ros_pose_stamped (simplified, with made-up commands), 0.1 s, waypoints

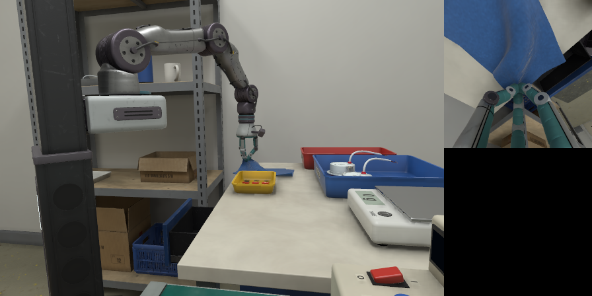R 500 76 795, -1 0 -100, -84 54 1, 0, tips 0 -4 123, 4 2 125, -8 5 125. Camera -153 -757 987, 54 83 -14, 83 -55 -3
pose: {position: {x: 0.4998, y: 0.0760, z: 0.7954}, orientation: {x: 0.480, y: -0.877, z: -0.002, w: 0.007}}
gripper: {position: 0.0000}
thumb: {thumb_x: 0.0000, thumb_y: -0.0040, thumb_z: 0.1229}
index: {index_x: 0.0038, index_y: 0.0022, index_z: 0.1247}
middle: {middle_x: -0.0082, middle_y: 0.0048, middle_z: 0.1246}

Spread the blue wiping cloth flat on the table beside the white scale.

pose: {position: {x: 0.5020, y: 0.0773, z: 0.7785}, orientation: {x: 0.480, y: -0.877, z: -0.001, w: 0.006}}
gripper: {position: 0.0496}
thumb: {thumb_x: 0.0000, thumb_y: 0.0260, thumb_z: 0.0979}
index: {index_x: -0.0303, index_y: -0.0179, index_z: 0.0817}
middle: {middle_x: 0.0289, middle_y: -0.0163, middle_z: 0.0822}
